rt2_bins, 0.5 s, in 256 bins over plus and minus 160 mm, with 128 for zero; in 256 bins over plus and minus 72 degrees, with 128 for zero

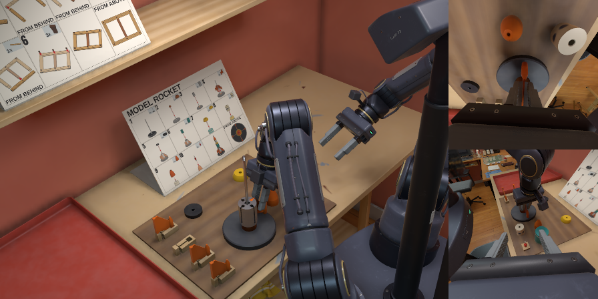R 374 -257 199, 26 80 -53, 95 -31 0, 66. L 461 -39 83, -1 37 -93, -100 -1 1, 17. Base. Camera -367 759 1167, 61 -51 -61, -69 -72 -8

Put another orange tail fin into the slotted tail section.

0 128 128 128 128 128 128 101 108 121 175 128 128 128 215 128 128 128
